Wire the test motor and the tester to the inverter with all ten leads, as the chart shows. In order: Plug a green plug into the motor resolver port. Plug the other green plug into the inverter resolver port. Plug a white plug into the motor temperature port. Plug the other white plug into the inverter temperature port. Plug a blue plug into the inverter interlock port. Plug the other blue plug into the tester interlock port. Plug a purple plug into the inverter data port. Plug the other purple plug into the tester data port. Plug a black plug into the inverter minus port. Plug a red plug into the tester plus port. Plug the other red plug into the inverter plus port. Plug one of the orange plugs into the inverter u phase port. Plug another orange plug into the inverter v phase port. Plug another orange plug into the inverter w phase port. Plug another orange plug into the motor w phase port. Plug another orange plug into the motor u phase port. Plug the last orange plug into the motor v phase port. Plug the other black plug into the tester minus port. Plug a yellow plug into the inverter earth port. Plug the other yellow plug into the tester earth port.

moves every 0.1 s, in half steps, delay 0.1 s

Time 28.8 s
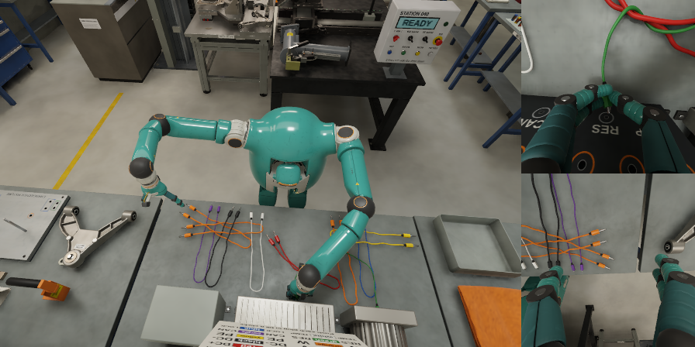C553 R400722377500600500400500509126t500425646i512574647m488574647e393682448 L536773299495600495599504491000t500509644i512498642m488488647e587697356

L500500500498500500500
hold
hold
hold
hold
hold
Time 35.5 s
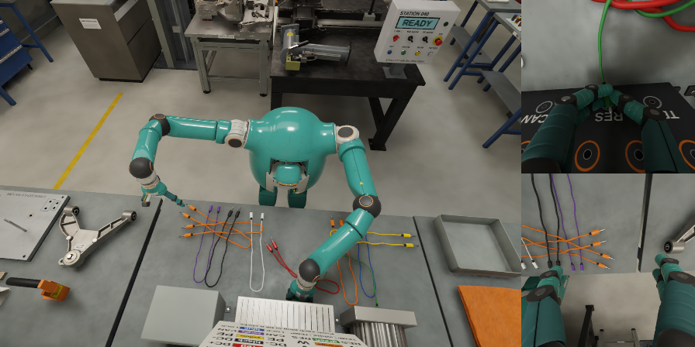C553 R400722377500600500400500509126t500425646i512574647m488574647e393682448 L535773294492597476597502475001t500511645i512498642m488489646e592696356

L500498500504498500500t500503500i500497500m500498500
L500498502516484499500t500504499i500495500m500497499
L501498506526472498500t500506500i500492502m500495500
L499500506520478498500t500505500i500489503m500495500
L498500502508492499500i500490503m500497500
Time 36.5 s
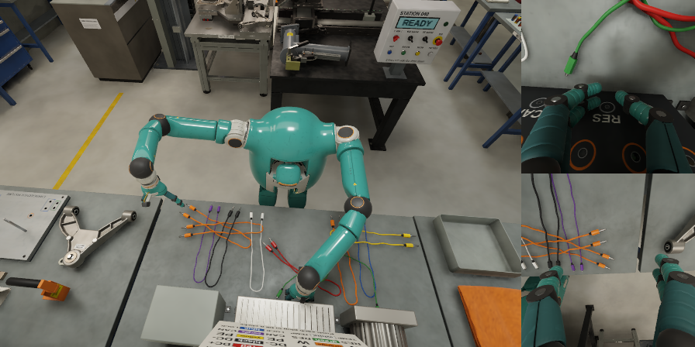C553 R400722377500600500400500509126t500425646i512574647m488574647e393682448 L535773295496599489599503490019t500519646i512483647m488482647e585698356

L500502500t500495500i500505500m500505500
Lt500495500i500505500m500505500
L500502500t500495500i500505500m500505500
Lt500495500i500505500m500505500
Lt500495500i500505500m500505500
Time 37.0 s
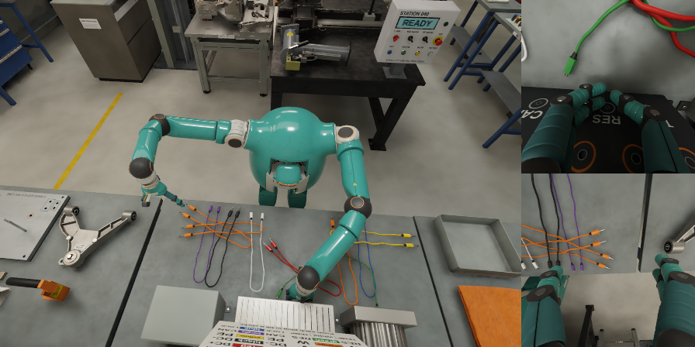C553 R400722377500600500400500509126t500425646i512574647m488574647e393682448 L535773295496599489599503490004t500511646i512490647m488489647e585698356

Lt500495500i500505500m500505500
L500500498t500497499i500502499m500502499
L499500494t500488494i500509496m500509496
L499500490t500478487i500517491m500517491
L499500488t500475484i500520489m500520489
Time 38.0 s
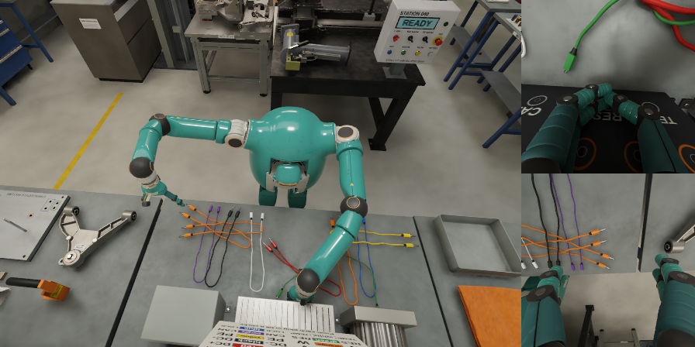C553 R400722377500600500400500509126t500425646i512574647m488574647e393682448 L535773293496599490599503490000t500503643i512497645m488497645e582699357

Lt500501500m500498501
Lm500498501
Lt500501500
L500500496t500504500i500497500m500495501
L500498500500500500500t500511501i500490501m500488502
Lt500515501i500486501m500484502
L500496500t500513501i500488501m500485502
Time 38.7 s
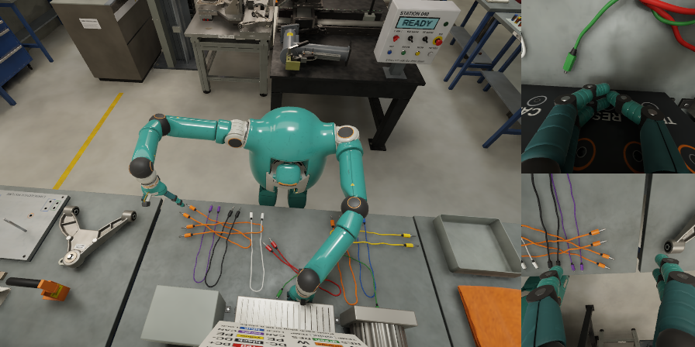C553 R400722377500600500400500509126t500425646i512574647m488574647e393682448 L535773293496599490599503489000t500508644i512492646m488494645e582699357

L501488506t500507501m500489501
L501476514i500497500m500492500
L496460528m500498500
L488452543502504500500m500501500
L467474541506534497500t500499500i500501500m500503500
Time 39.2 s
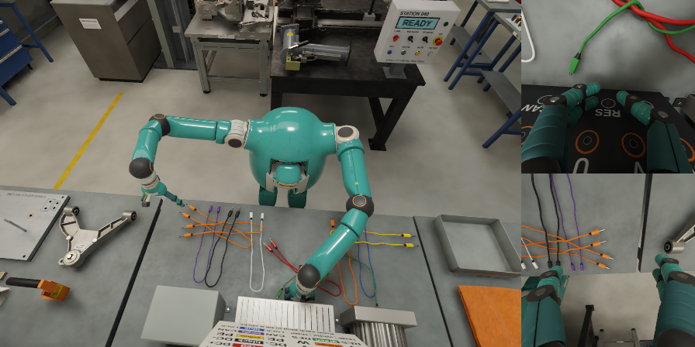C553 R400722377501600500400500509126t500425646i512574647m488574647e393682448 L535768297496599490599503490024t500521645i512481647m488478647e587694356

L448512529511566493500
L443538515511570491500m500502500
L448542506507556493500
L462536503504532496500
L476526502
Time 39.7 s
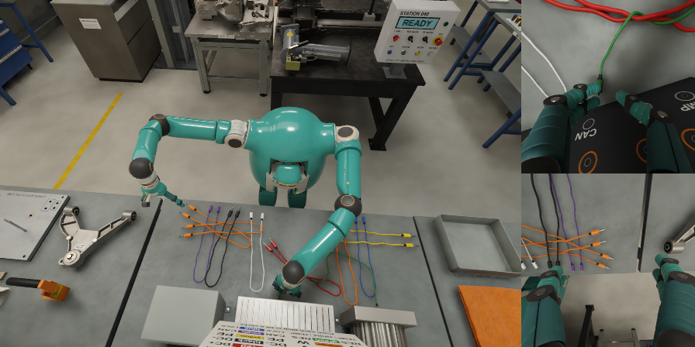C553 R400722376500600500400500509126t500425646i512574647m488574647e393682448 L523770303498600499584501446021t500520645i512482647m488481647e574698358

L488514499
R500500500
hold
L500500500
hold
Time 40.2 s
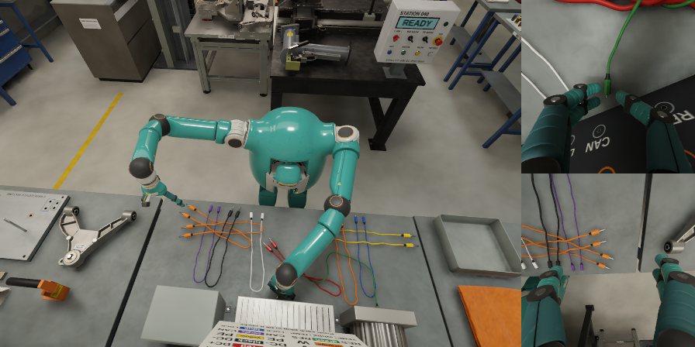C553 R400722377500600500400500509126t500425646i512574647m488574647e393682448 L519774304499600499582500442021t500520645i512482647m488482647e568702360

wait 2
L498518500498500500500
L498536500
L498540500
L500530498
L506520496
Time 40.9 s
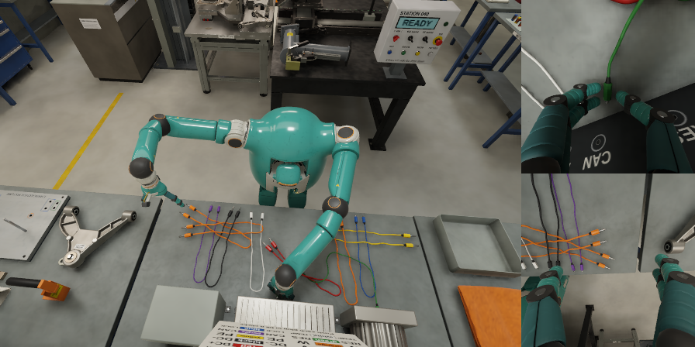C553 R400722377500600500400500509126t500425646i512574647m488574647e393682448 L519780304499600499582500442021t500520645i512482647m488482647e566705360

L509512493
L509508491
L507508493
L504506498
hold
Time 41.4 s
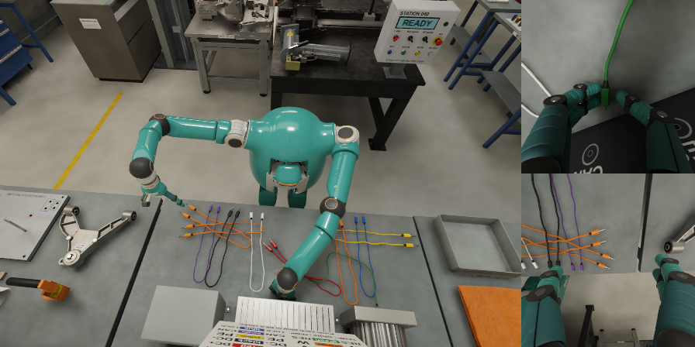C553 R400722377500600500400500509126t500425646i512574647m488574647e393682448 L521783302499600498582500442021t500520645i512482647m488482647e565708361

hold
L502508498t500495500i500505500m500505500
hold
L502510500m500505500
Lt500495500i500505500m500505500
Li500505500m500505500
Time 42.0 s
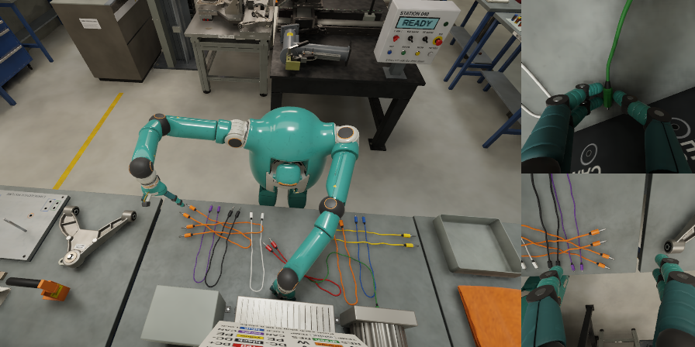C553 R400722377500600500400500509126t500425646i512574647m488574647e393682448 L521783302499600498582500442013t500516645i512485646m488486647e565708361

Lt500501500i500502500m500506500
L500508502t500497499i500502499m500503499
L500504500t500490496i500506497m500506497
L502500500t500484493i500509496m500509495
L500494502i500510496m500510495
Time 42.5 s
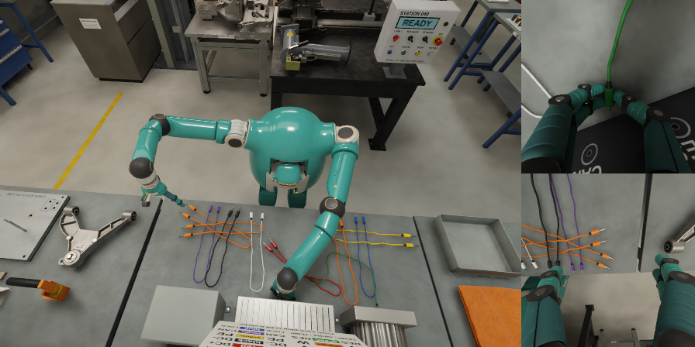C553 R400722377500600500400500509126t500425646i512574647m488574647e393682448 L521783302499600498582500442009t500515645i512488646m488489647e565708361

L501482508t500486494
L504470518i500510496m500510496
L514464521t500495498i500505498m500505498
L524462520500496502500t500497499i500503499m500504499
L527472516500476504500t500506504i500497503m500497503
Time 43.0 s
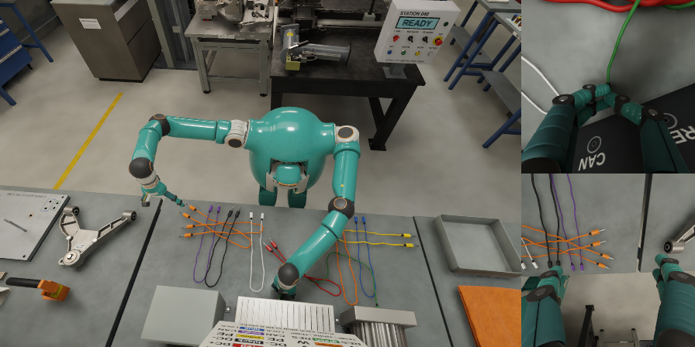C553 R400722377501600500400501509126t500425646i512574647m488574647e393682448 L522778305499600498582499442000t500504641i512495643m488496644e573702358

L527484508501452506500t500504504i500498503m500499503
L524494502499436506500t500502503i500500502m500501502e542478494
L520498500497440506500t500499502i500503501e532480495
L510500501498468504500t500498499i500502499m500502499
Lt500492496i500506497m500507497
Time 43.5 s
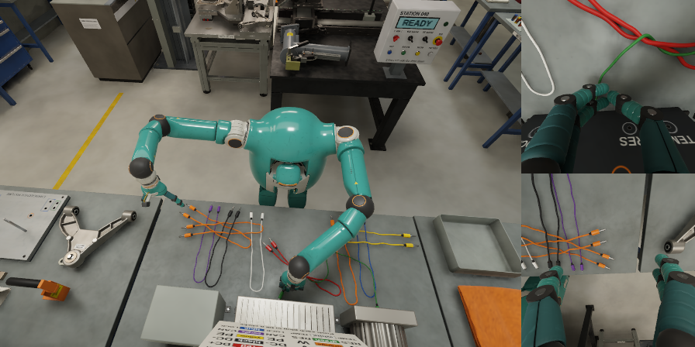C553 R400722377501600500400501509126t500425646i512574647m488574647e393683448 L529773307496600494598503480000t500507645i512494646m488495647e586695356

Lt500487493i500510495m500511495
R500500500 L500496500500500500500t500487494m500511495
L501484506t500496497i500502498m500503497
L501472512t500508501i500491501m500491500
L502462518t500515502i500485502m500485501
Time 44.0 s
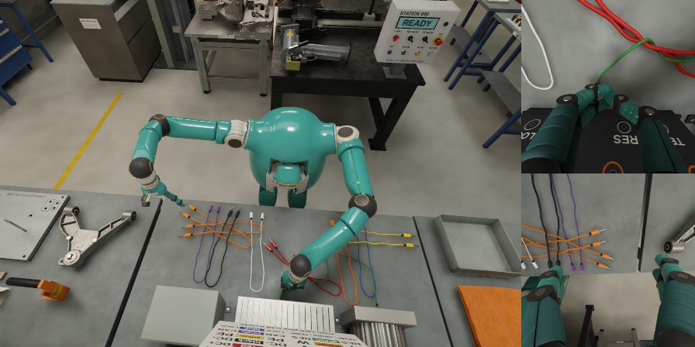C553 R400722377500600500400500509126t500425646i512574647m488574647e393683448 L529772307495600494599504484000t500504644i512497645m488497645e588694356

L502456520t500515502m500486502
L502462518
L503476512
L501488506m500498500
hold
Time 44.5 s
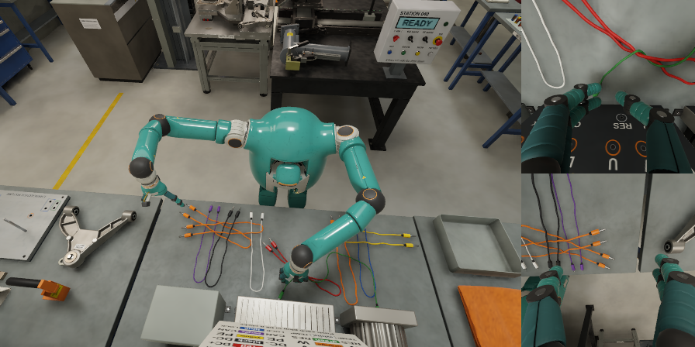C553 R400722377501600500400501509126t500425646i512574647m488574647e393683448 L529762312495600493599504484020t500519645i512482647m488483647e592687357

L500498500
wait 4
Li500499500m500499500
Lt500509504i500490503m500491503
Lt500524506i500472505m500473505
Lt500545502i500456501m500460502
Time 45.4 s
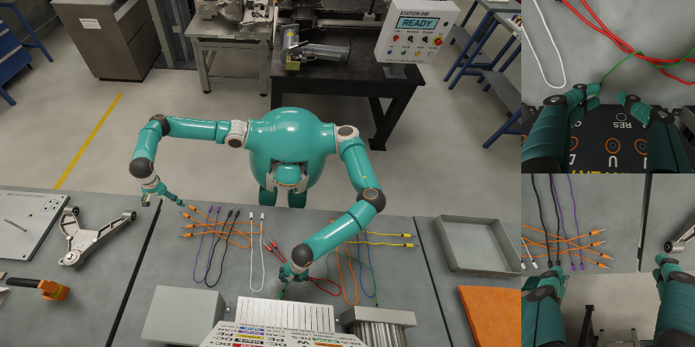C553 R400722377500600500400500509126t500425646i512574647m488574647e393683448 L530761312495600494599504484025t500522646i512479648m488479647e592686357

Lt500544497i500456497m500459498
Lt500529495i500470495m500469495
Lt500515496m500482496
Lt500506498
hold
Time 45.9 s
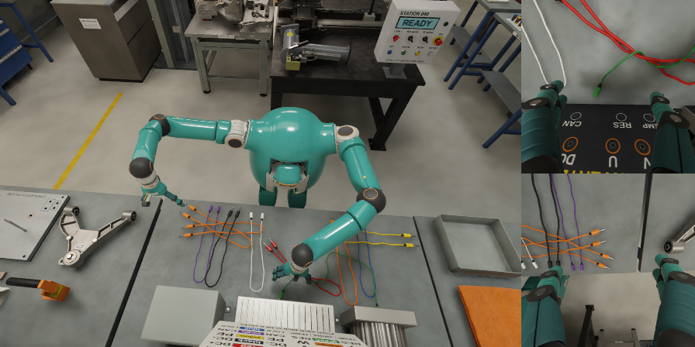C553 R400722377500600500400500509126t500425646i512574647m488574647e393683448 L530761312495600494599504484126t500572647i512428647m488429648e592686357

Lt500496500i500504500m500504500
Lt500488500i500511500m500512500
Li500511500
Lt500491499i500510499m500510499
Lt500493499i500510499m500510499
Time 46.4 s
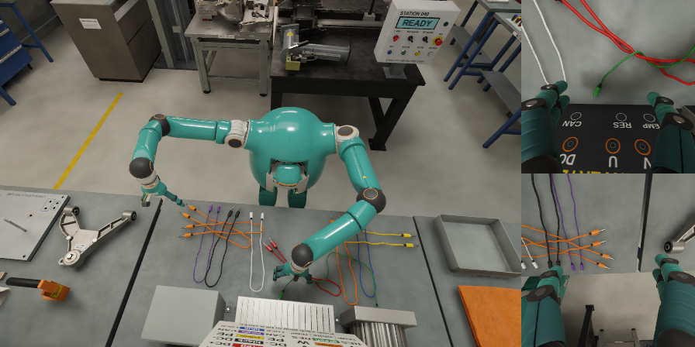C553 R400722377500600500400500509126t500425646i512574647m488574647e393683448 L529761312495600494599504484110t500564646i512437647m488437647e592686357

Lt500494500i500510500m500511500
Lt500494500i500511500m500512500
Lt500494500i500512498m500512497
Lt500493500i500511495m500512493
Lt500492500i500512488m500513486
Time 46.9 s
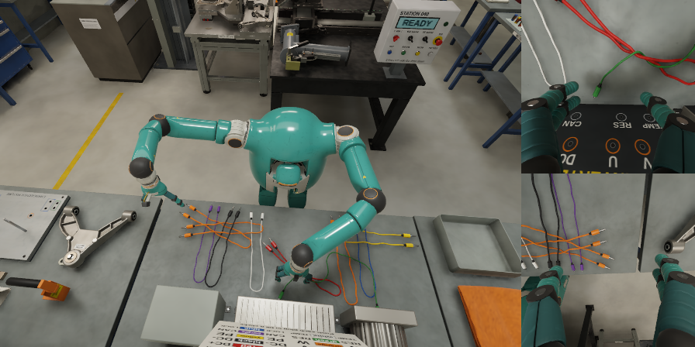C553 R400722377500600500400500509126t500425646i512574647m488574647e393683448 L530761312495600494599504484084t500555646i512453646m488454646e592686357

Lt500491498i500512486m500512487
Lt500491494i500511489m500511491
Lt500491491i500510495m500510497
Lt500490488i500510499
Lt500489489i500505500m500505500
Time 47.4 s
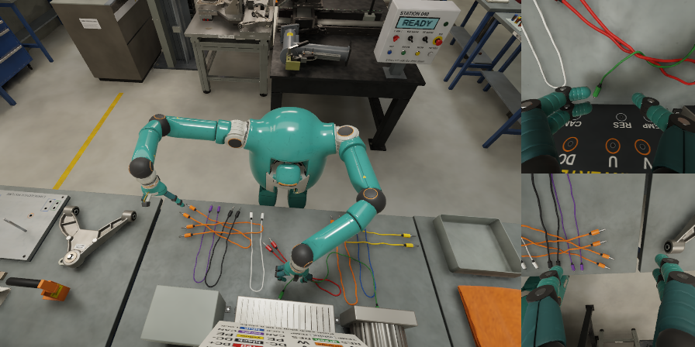C553 R400722377500600500400500509126t500425646i512574647m488574647e393683448 L530761312495600494599504484051t500541640i512472631m488473631e592686357

Lt500491493i500505500m500505500
Lt500493497i500504500m500504500
Lt500494500
Lt500495500
hold
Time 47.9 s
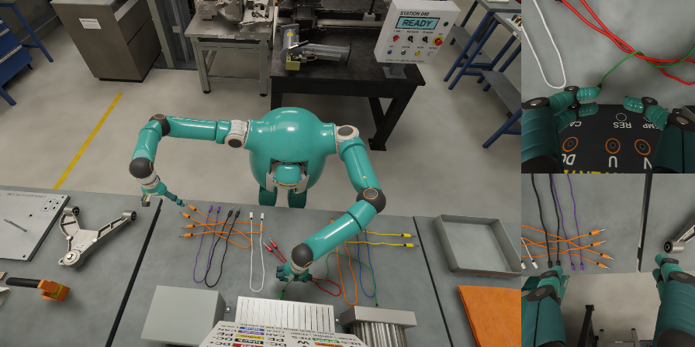C553 R400722377500600500400500509126t500425646i512574647m488574647e393683448 L530761312495600494599504484030t500527630i512480631m488480631e592686357

Lt500496499i500502499m500502499
Lt500496500i500501500m500501500
Lt500498499i500502499m500502499
Lt500495498i500504498m500504498
Lt500499500i500499500m500499500
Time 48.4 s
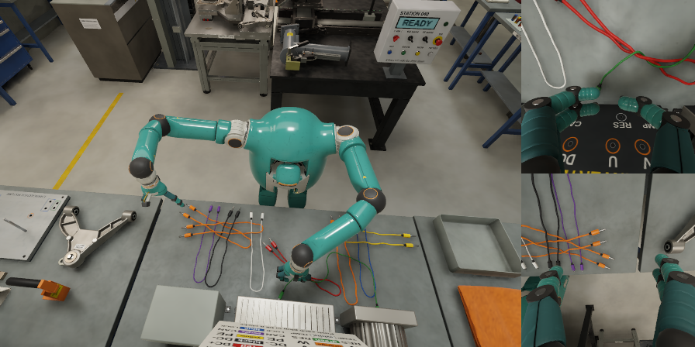C553 R400722377500600500400500509126t500425646i512574647m488574647e393683448 L530761312495600494599504484022t500521629i512482630m488482630e592686357

hold
hold
L493512493500504500500
L487524485502508498500
L478540478502516496500
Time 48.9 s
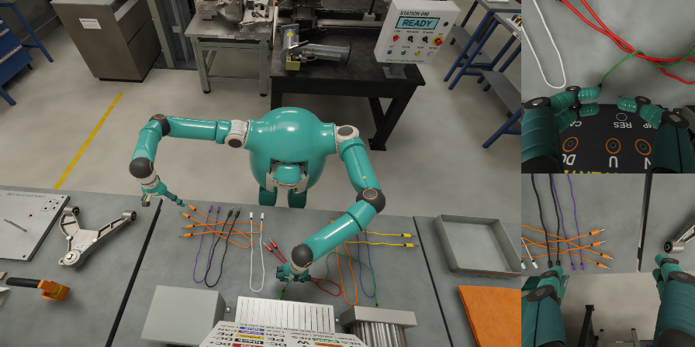C553 R400722377500600500400500509126t500425646i512574647m488574647e393683448 L529762311495600494598504482022t500520629i512481630m488481630e591687356

L471548470502524496500
L469552467503526494500
L471548468503524494500
L478536478502518498500
L487524485500510498500
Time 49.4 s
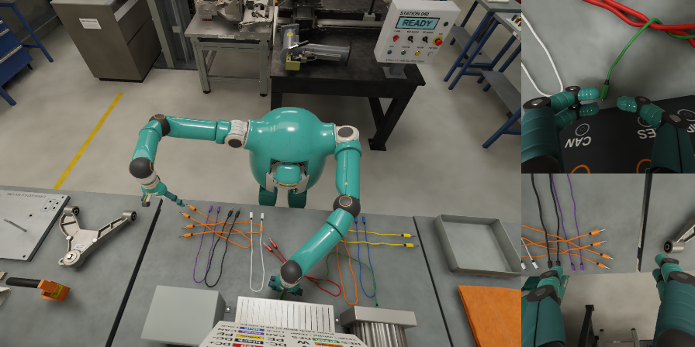C553 R400722377500600500400500509126t500425646i512574647m488574647e393683448 L522775304499600498593501464022t500520629i512481630m488481630e573700358

L495512490498504498500
L498506496
L500502498
hold
hold
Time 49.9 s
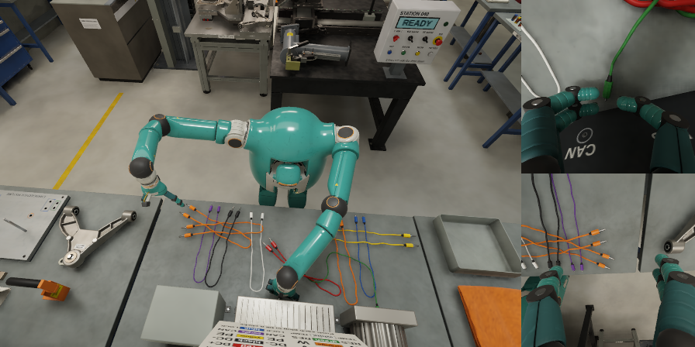C553 R400722377500600500400500509126t500425646i512574647m488574647e393683448 L520778302499600498591500459022t500520629i512481630m488481630e566704360

hold
hold
L500512500500504500500i500501500m500501500
L500526500500506502500
L500536500500506502500
L500536498500504500500
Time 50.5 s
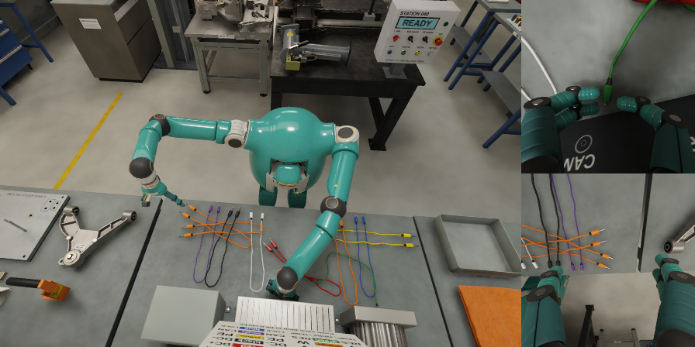C553 R400722377500600500400500509126t500425646i512574647m488574647e393683448 L521782302499600498590500457021t500520629i512482630m488482630e565706361

L500532500
L500522500
hold
L500504500
hold
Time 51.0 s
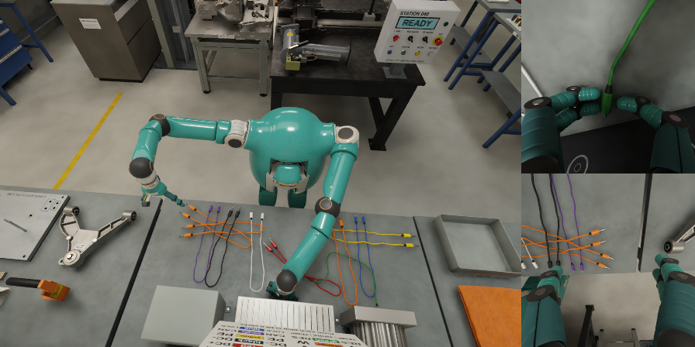C553 R400722377500600500400500509126t500425646i512574647m488574647e393683448 L521788302499600499590500455021t500520629i512482630m488482630e561711363

hold
hold
Lt500496500i500504500m500504500
hold
Lt500496500i500504500m500505500
Lt500497500i500504500m500505500
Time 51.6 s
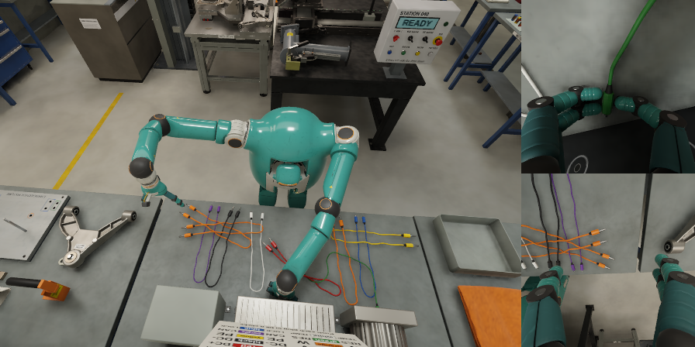C553 R400722377500600500400500509126t500425646i512574647m488574647e393683448 L521788302499600498590500455015t500517629i512485630m488485630e561711363

Lt500497500i500504500m500505500
Lt500502500i500504500m500499500
Lt500500499i500500499m500501499
L500502500t500496498i500502499m500504498
Lt500492496i500504497m500507497
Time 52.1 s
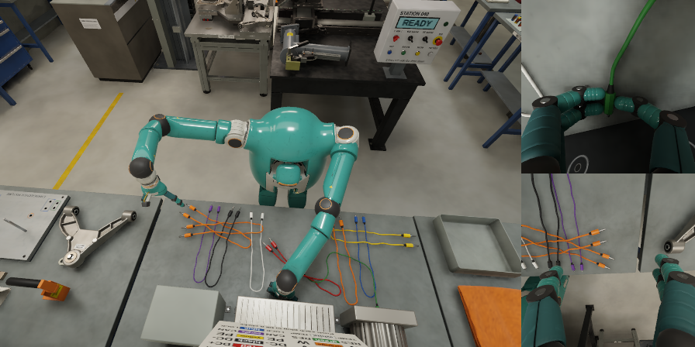C553 R400722377500600500400500509126t500425646i512574647m488574647e393683448 L521788302499600498590500455012t500516629i512488630m488487630e561711363

Lt500492496i500505497
Lt500492496i500507497m500507497
hold
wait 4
L500500500
L500496500
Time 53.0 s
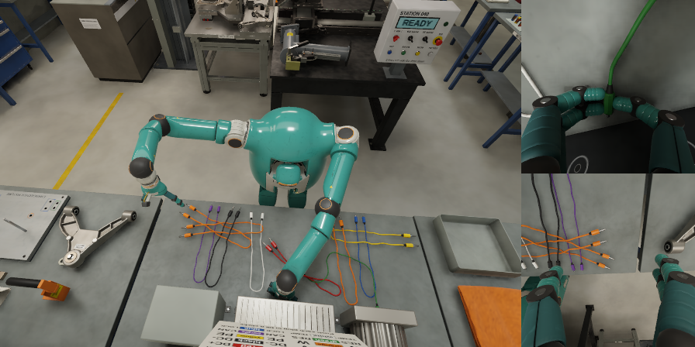C553 R400722377500600500400500509126t500425646i512574647m488574647e393683448 L521788302499600498590500455008t500514628i512489630m488489630e561711363

L500490500
L501480506
L503472516
L512464519
L520462520500498500500
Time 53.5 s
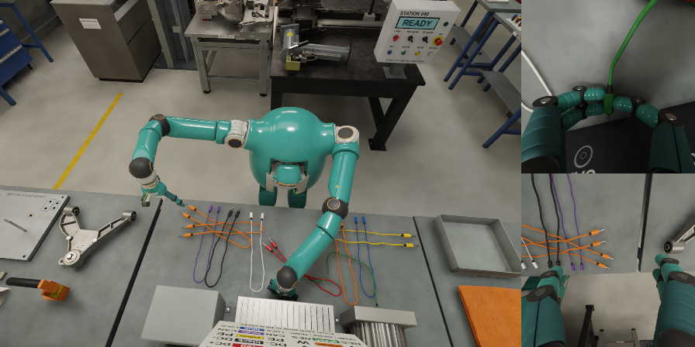C553 R400722377501600500400501509126t500425646i512574647m488574647e393683448 L521783304499600498590500455008t500514628i512489630m488489630e567707360

L527472516500484502500
L531482507501468506500
L532492501499454508500
L532496497497450508500
L539500485496466504500
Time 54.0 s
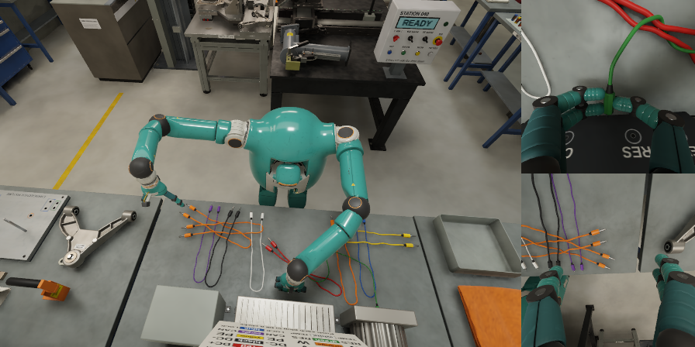C553 R400722377501600500400501509126t500425646i512574647m488574647e393683448 L528777306496600495598504480008t500514628i512489630m488489630e583698356

L544500470
L529502463
L509500467
L498500482
L499500492500500500500
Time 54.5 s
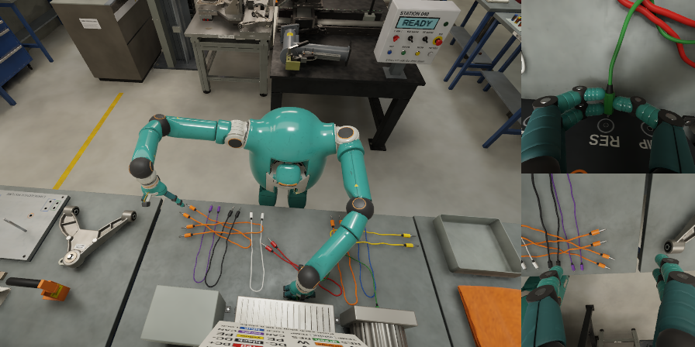C553 R400722377500600500400500509126t500425646i512574647m488574647e393683448 L535777299495600494599505490008t500514628i512489630m488489630e587699356

hold
hold
hold
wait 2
L497500492
L493500487498502500500
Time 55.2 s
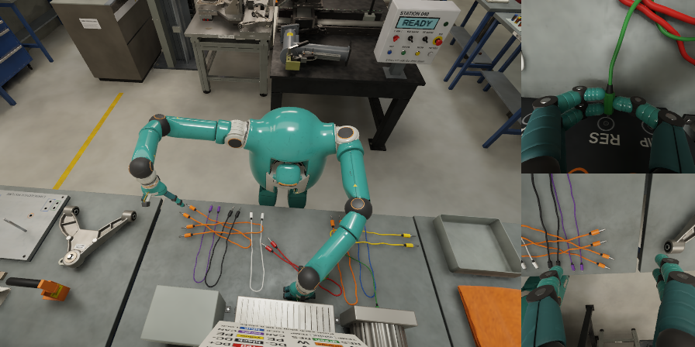C553 R400722377500600500400500509126t500425646i512574647m488574647e393683448 L535777298495600494599505490008t500514628i512489630m488489630e586700356

L493500487
L497500488
L499500488
L499500486
L499500486
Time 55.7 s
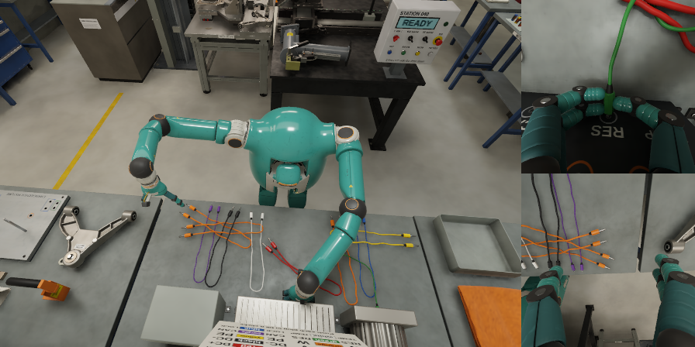C553 R400722377500600500400500509126t500425646i512574647m488574647e393683448 L534777295495600493599505489008t500514628i512488630m488489630e581702357

L499500488
L499500490
hold
hold
hold
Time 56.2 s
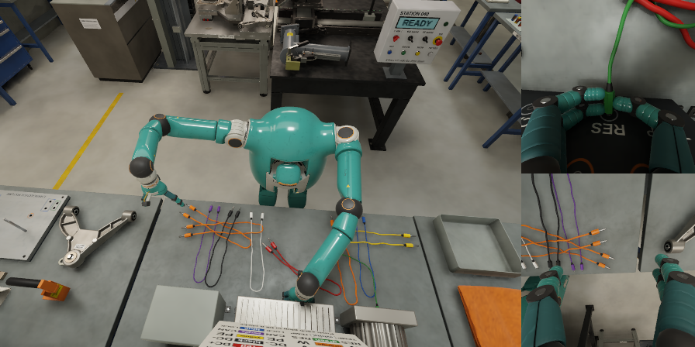C553 R400722377500600500400500509126t500425646i512574647m488574647e393683448 L534777294494600493599505490008t500514628i512489630m488489630e578703357

L500498496t500496498i500504498m500503498
L500498500t500500501i500501500m500501500
L500500500t500501500i500498500m500498500
L500500500t500503500i500497500m500497500
L503500506496498500500t500504500i500496500m500496500
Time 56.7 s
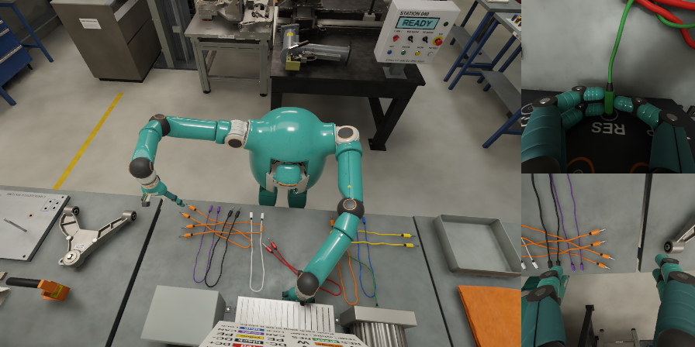C553 R400722377500600500400500509126t500425646i512574647m488574647e393683448 L534777294494600493599505490011t500516629i512487630m488488630e579702357

L505500512494498501500t500503500
L505498510i500497500m500496500
L502500504498500500500
Lm500498500
Li500499500
